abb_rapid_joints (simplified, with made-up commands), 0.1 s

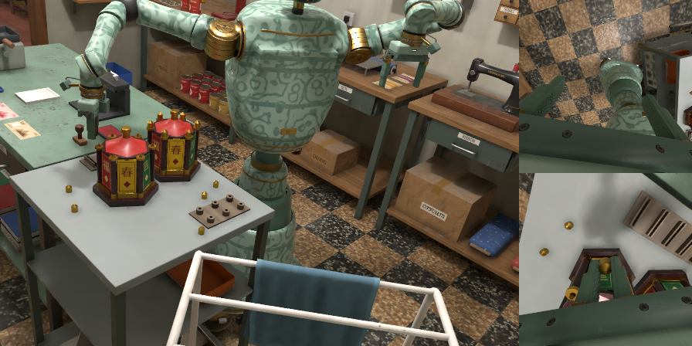R joints 73 122 -92 105 118 -78 -66, 165 -639 163, 0 -2 -100, -94 35 -1, 16. L joints 147 54 -114 120 162 -114 99, 353 239 408, 0 1 -100, 0 -100 -1, 110. Torso joints 369. Base. Camera 1551 -660 852, -80 33 -50, 31 94 13
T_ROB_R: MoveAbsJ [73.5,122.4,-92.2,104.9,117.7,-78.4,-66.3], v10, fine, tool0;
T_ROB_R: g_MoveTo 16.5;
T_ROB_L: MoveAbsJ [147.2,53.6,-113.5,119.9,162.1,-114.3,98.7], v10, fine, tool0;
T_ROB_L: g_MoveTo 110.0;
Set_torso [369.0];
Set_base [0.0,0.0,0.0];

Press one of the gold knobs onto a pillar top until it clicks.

T_ROB_R: MoveAbsJ [71.4,125.8,-86.2,113.1,120.5,-82.7,-59.4], v400, fine, tool0;
T_ROB_R: g_MoveTo 0.0;
T_ROB_L: MoveAbsJ [147.2,53.6,-113.5,119.9,162.0,-114.2,98.7], v10, fine, tool0;
Set_base [-0.1,-0.1,0.0];
